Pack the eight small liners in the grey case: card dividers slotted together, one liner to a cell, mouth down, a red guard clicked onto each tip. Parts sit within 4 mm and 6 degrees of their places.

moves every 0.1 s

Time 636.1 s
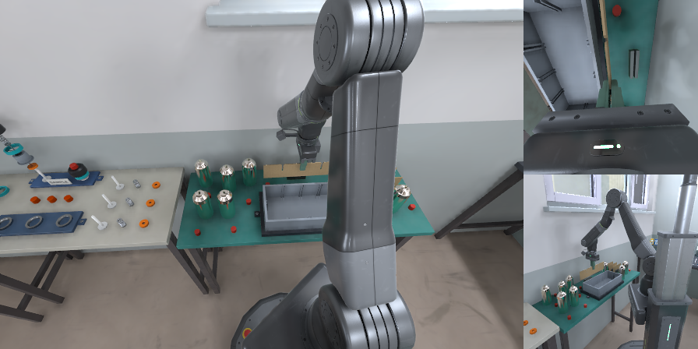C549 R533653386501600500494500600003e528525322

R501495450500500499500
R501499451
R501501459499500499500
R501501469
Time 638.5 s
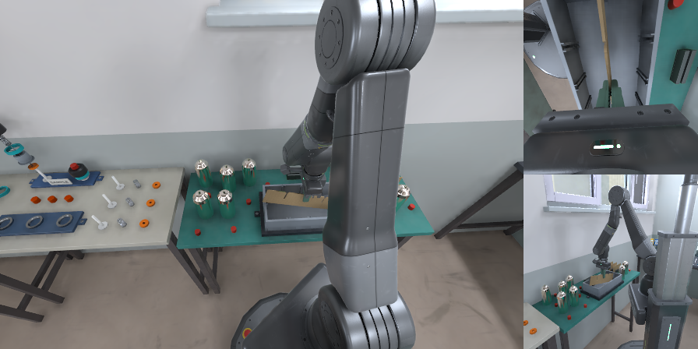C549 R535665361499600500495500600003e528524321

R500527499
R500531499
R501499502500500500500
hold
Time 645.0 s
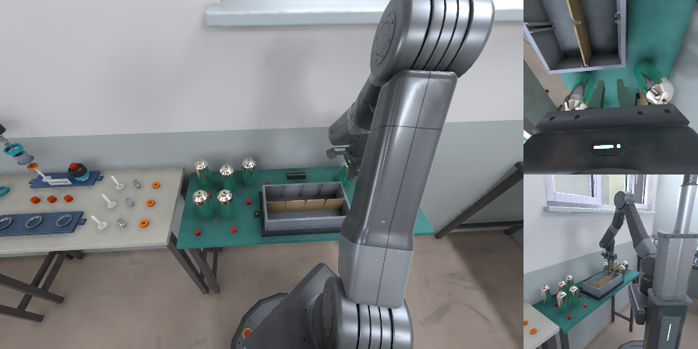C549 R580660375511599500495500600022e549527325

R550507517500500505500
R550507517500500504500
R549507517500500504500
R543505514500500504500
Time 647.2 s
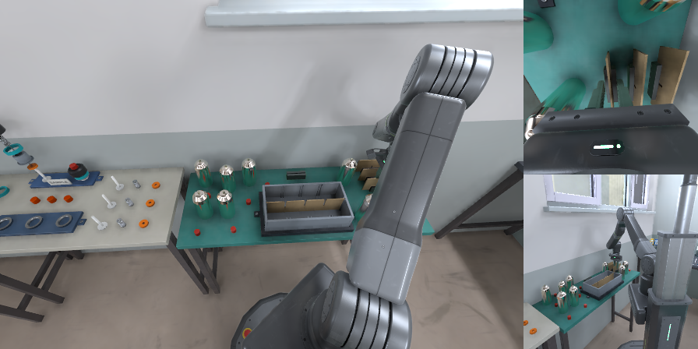C549 R612675387499600499495501600022e573547339

hold
hold
R500496499
R500483499
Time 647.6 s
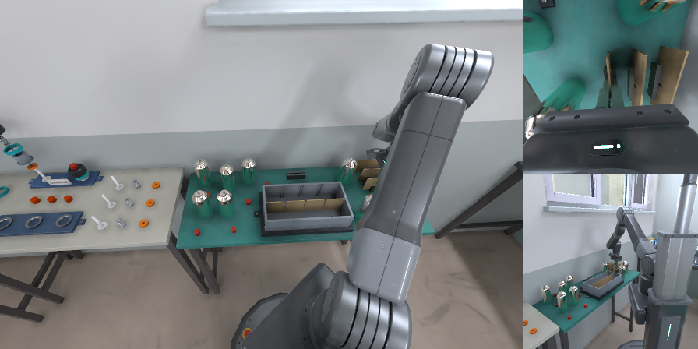C549 R612675386499600499495501600002e573546339

R498470498501498500500
R491470494501491500500
R484477490501484500500
R479483488501482500500
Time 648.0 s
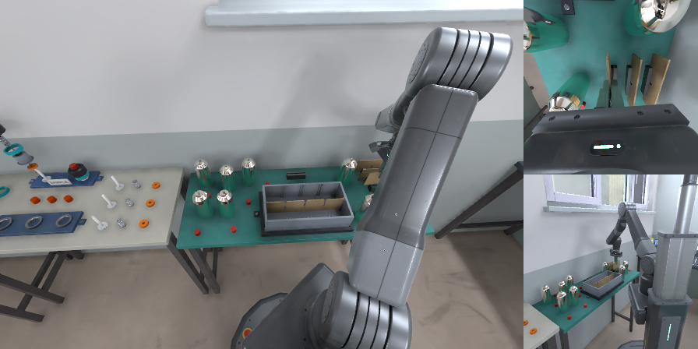C549 R608663385500600501481499598002e569538333

R476486487501481500500
R474488486501481500500
R474488485501481500500
R475488485501481499500
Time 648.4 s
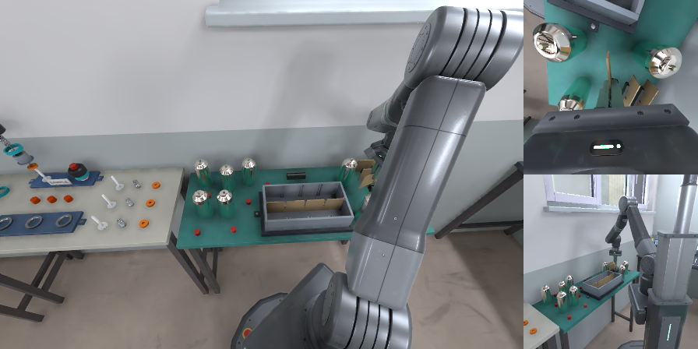C549 R597657379499600502454498589002e562530326

R475488486501481499500
R474488486501481500500
R474489485501482500500
R475489485501482500500
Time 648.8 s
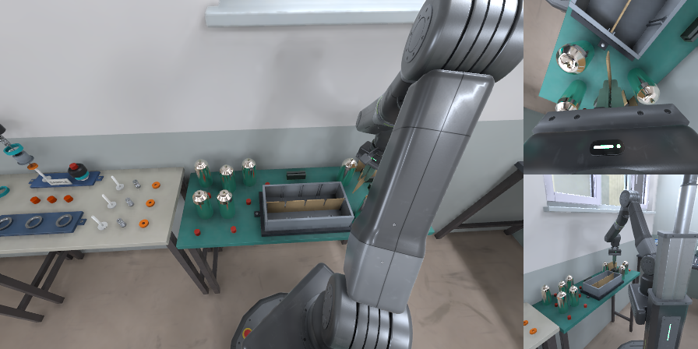C549 R586653373500600504430497571002e555523319

R475488486501481500500
R474488486501481499500
R474489485501481499500
R474492485501481499500
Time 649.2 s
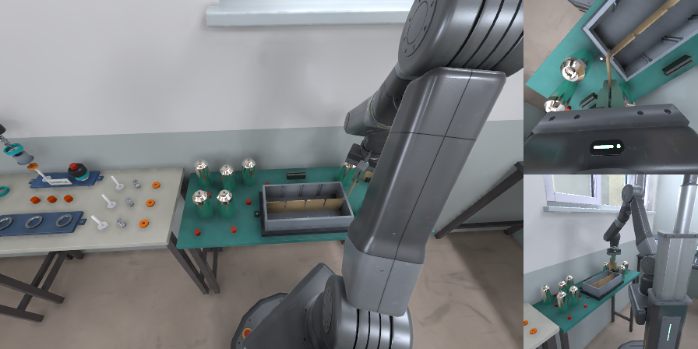C549 R575648367500600505412497548002e548518311

R474495485501482499500
R473498485500482499500
R473501485500481500500
R474505486501481500500
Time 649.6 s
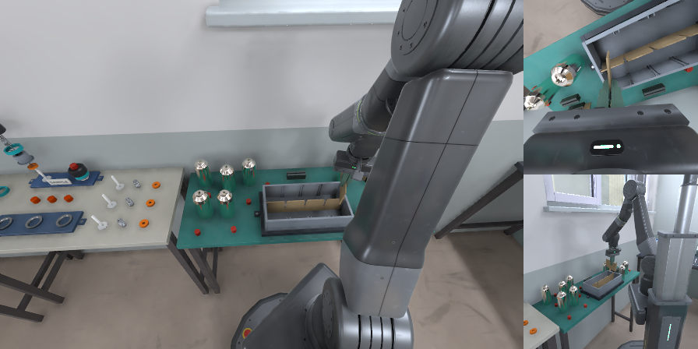C549 R563647361500600506402498521002e543515305

R476509486501482499500
R481512489501484499500
R488513493501488500500
R495508497501493500500
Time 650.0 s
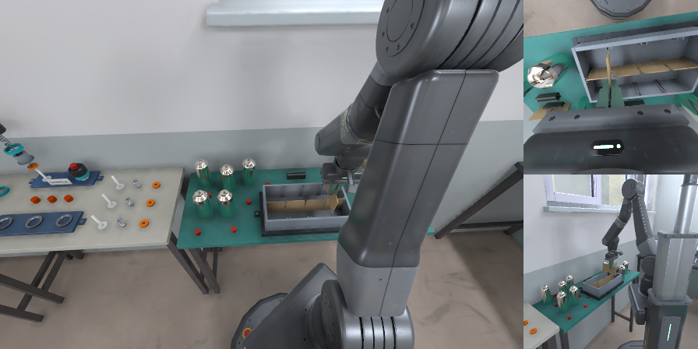C549 R554652357499600508400500497002e539515305

hold
hold
R500506498
R500512498
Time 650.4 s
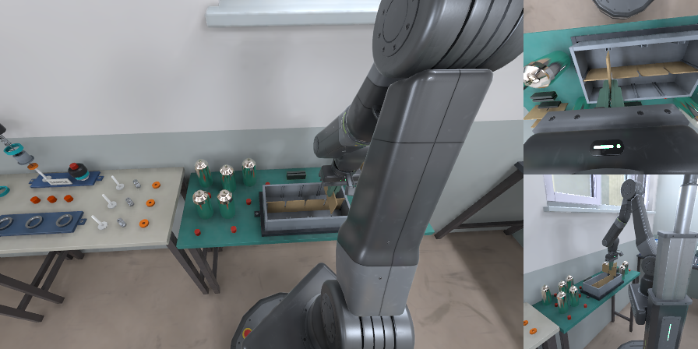C549 R554654356499600508400500494002e539516307

R501509498
R501504497499500500500
R500503498495500500500
R500505501492500499500
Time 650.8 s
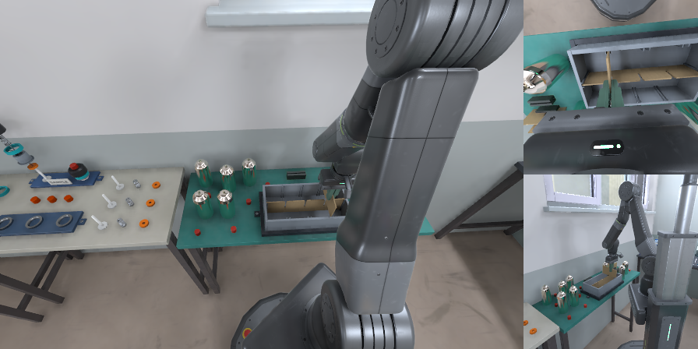C549 R554657356499600505400500494002e539517311

R500509502
R500513501499500500500
R500517499
R500521499
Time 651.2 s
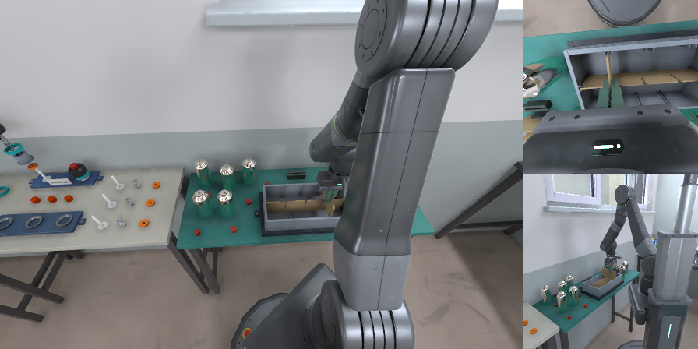C549 R554662357500600500400500494002e538521317

R500522499
R500522499
R500519499
R501515499
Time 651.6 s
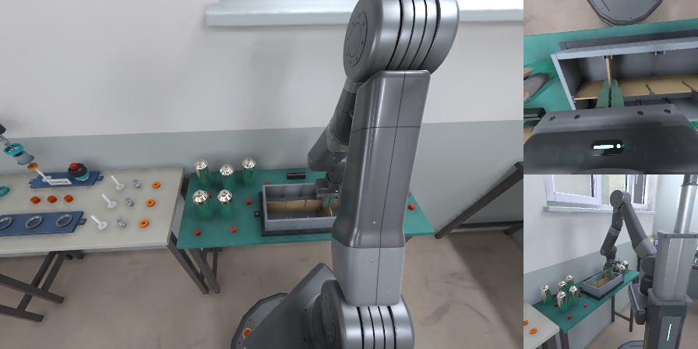C549 R554671356500600500400500494002e538527326

R501511499
R500508499
R500504499
R500504499
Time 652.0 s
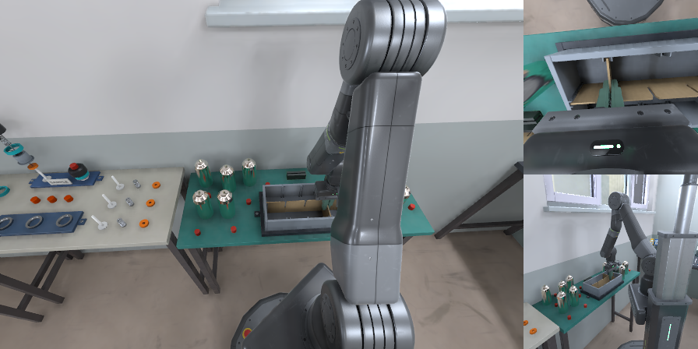C549 R554674357500600500400500494002e538529329

hold
hold
R500500500500500500500
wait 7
R500499499500500500520
hold
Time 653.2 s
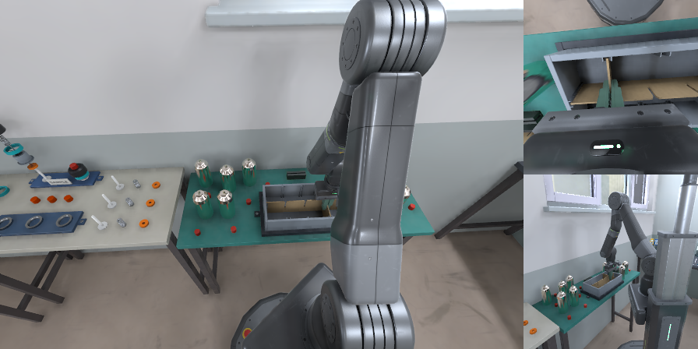C549 R554674357500600500400500494002e538528328

hold
hold
hold
hold
R501497499
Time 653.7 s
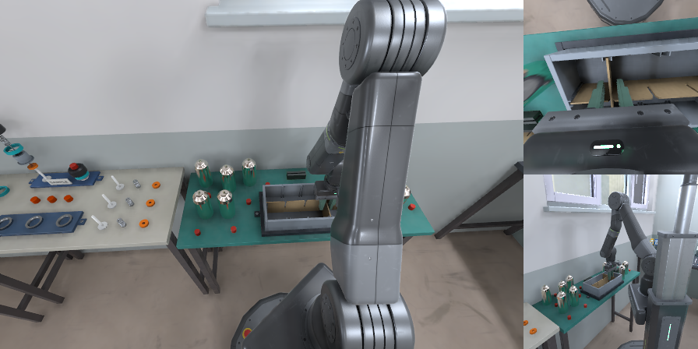C549 R554674357500600500400500494022e538528328

R501485499
R501473499500501501500
R504467500500506500500
R508468504500511500500
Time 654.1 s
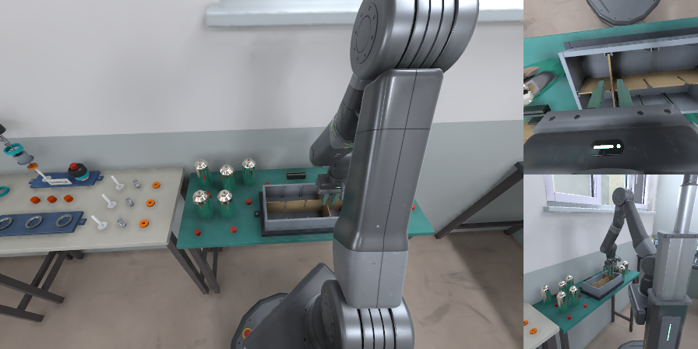C549 R555664357500600500400500498022e539522319

R514476510500514500500
R520486515500517500500
R523493517500518500500
R525497517500518500500
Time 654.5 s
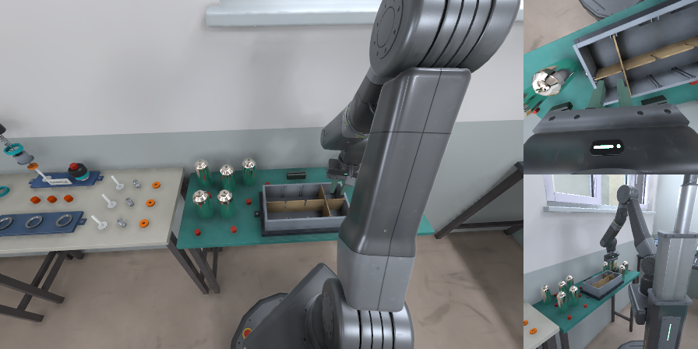C549 R562656363500600500403500523022e543520316

R525499517500518500500
R524502516500518500500
R524503516500518499500
R524503516500517499500
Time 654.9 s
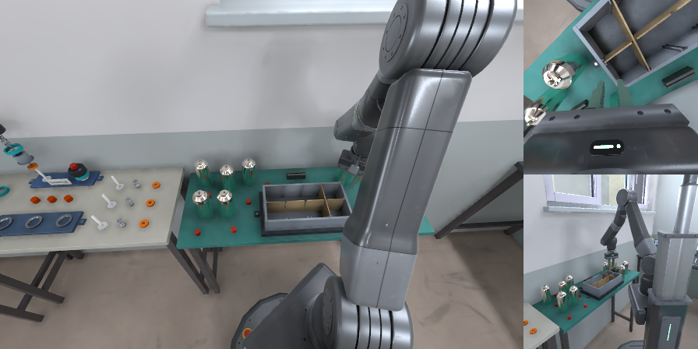C549 R572657370499600499411500546022e549524321

R524503517501517500500
R524504517501518500500
R524504516500518500500
R523503516500518500500
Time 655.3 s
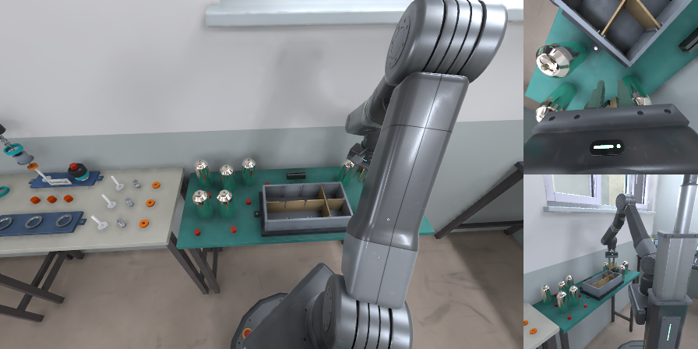C549 R584659379499600500429500571022e555529327

R523503517500518499500
R524503517500518499500
R524504516501518500500
R524504516501518500500
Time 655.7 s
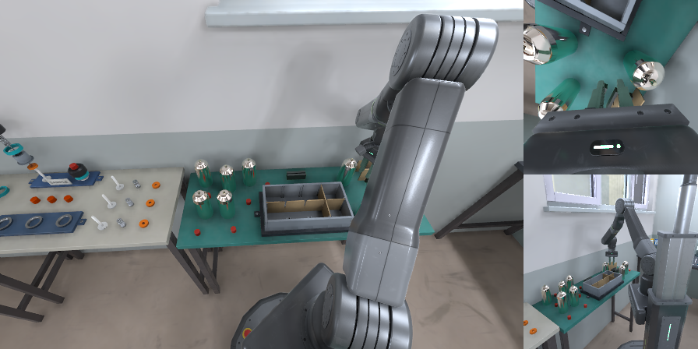C549 R595661386499600500452500588022e561535332

R523503516500517500500
R523504516500517500500
R524505516501518499500
R523504516500518499500
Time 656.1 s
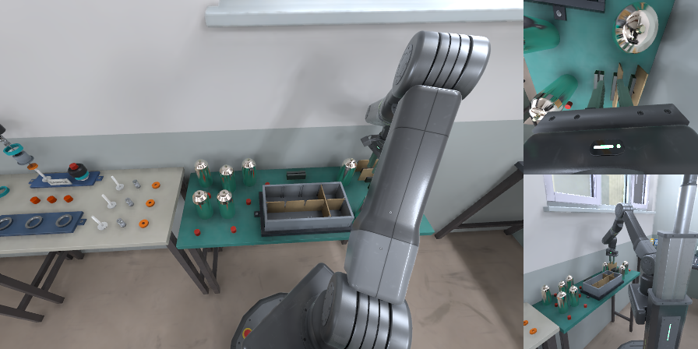C549 R605663394500600500478500597022e567542337

R519503513500515500500
R514502509501510500500
R507501504501505500500
hold
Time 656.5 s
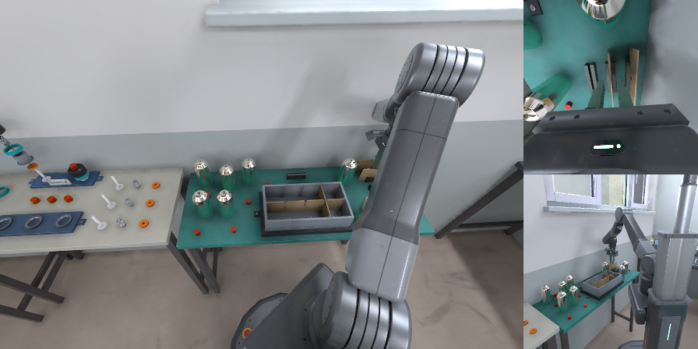C549 R612665399499600500494500600022e571547340

R500499499
hold
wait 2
R499498499
hold
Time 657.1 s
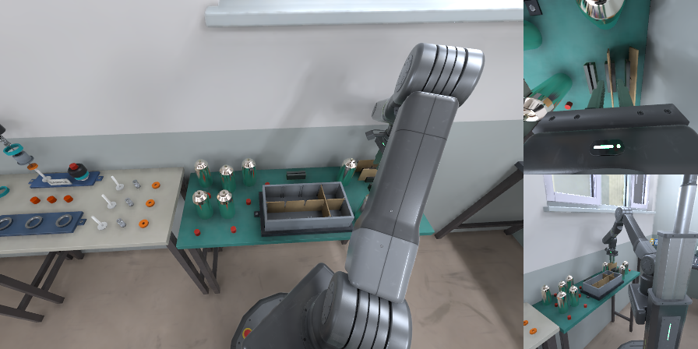C549 R612664399500600500494500600022e571546340

hold
R500501498
R500511498
R500522498
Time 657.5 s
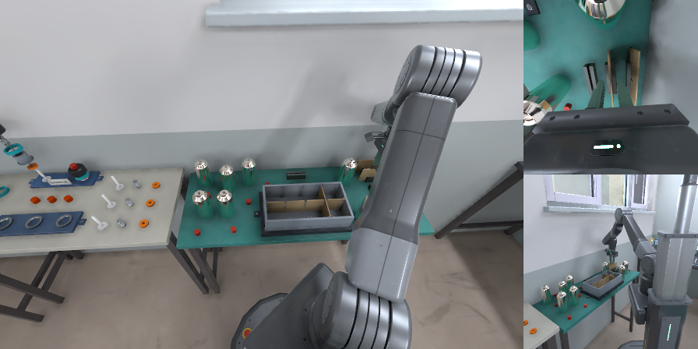C549 R612668399499600500494500600022e571547341

R500523498
R500518498
R500509499
hold
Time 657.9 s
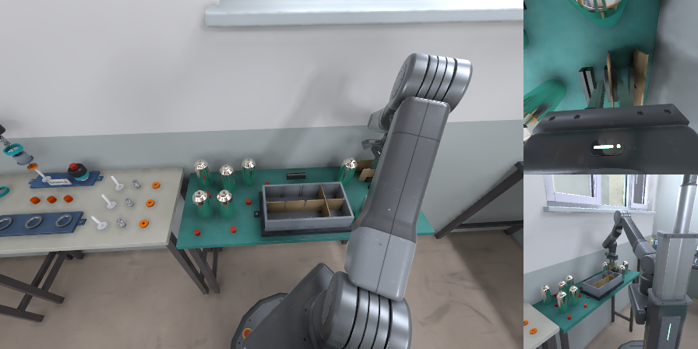C549 R612675399499600500494500600022e572552344

R500499499
R500499499500501500478
hold
hold
hold
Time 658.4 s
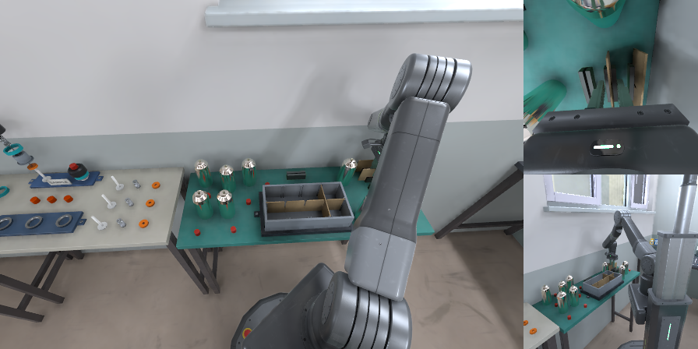C549 R612675399499600500495500600022e572552344

hold
hold
R499496498
R499483499
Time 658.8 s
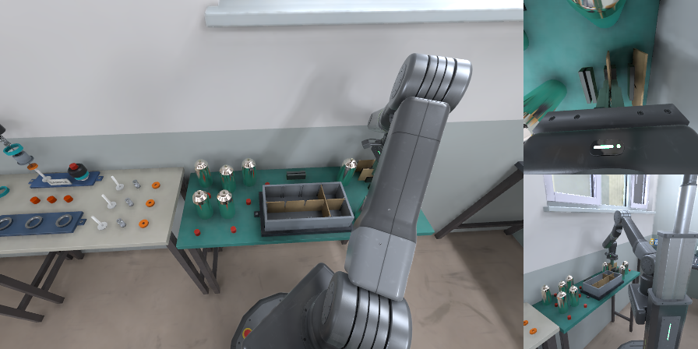C549 R611674399499600500495500600002e572552344

R498469498500498500500
R489466492501491500500
R479470486501484500500
R474473484501481499500
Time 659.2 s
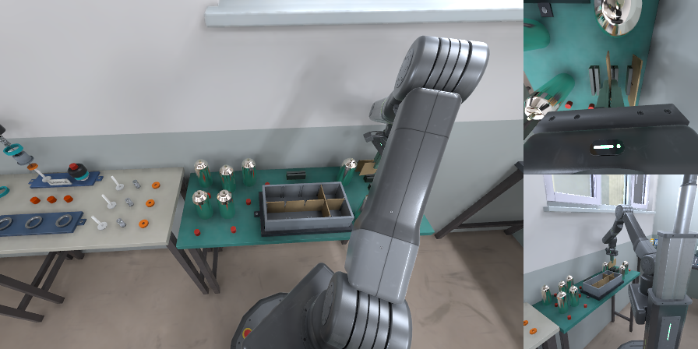C549 R607661396500600501482499598002e567542337

R472475483501481500500
R471475482500481500500
R471475482500481500500
R471476482501481500500
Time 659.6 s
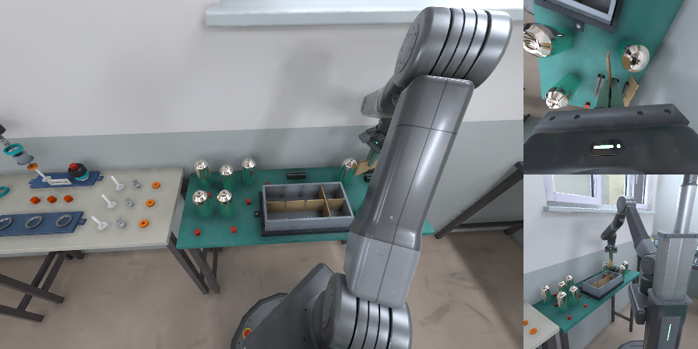C549 R594650389500600502454498589002e559530327

R470478482501482500500
R469482481501482500500
R467488480501481500500
R466494479501481500500
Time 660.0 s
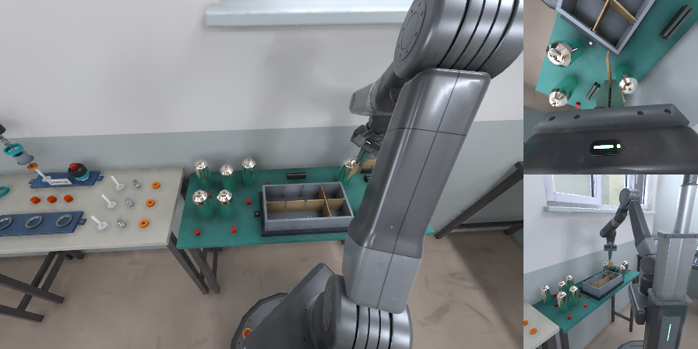C549 R580643381500600504430497571002e551522317

R465498478501481499500
R465500478501481499500
R465502478501481500500
R465505479501482500500
